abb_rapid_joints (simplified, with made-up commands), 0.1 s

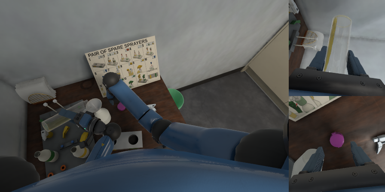R joints -40 25 78 -1 -103 -142, 468 106 87, 1 -1 -100, 2 -100 1, 70. L joints -30 -25 121 -93 -96 -10, 343 319 245, 41 91 4, 5 -6 100, 52. Torso joints 683. Base. Camera 95 -6 830, 47 -5 -88, -10 -100 0
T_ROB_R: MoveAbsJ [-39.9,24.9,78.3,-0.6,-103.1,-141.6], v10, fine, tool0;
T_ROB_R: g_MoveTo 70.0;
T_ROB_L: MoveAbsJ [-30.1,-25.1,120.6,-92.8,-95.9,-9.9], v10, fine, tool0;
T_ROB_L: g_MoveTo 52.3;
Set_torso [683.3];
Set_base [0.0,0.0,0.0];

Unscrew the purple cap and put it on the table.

T_ROB_R: MoveAbsJ [-39.9,24.9,78.2,-0.6,-103.1,-141.6], v10, fine, tool0;
T_ROB_L: MoveAbsJ [-30.6,-24.9,120.0,-95.3,-95.9,-13.3], v100, fine, tool0;
T_ROB_L: g_MoveTo 42.4;
